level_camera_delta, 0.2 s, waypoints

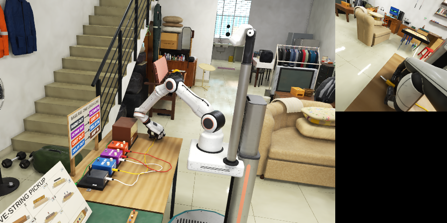R -35 915 1949, -1 97 25, 100 1 -2, 2, tips 25 49 153, 26 85 155, 9 62 95, -14 57 85, -30 58 77. Base. Camera 910, 2 33 95, 100 -6 0

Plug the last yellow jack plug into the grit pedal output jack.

R512502498497507499508t499495501i499504501m499501507r499500505l501499504 B500500500
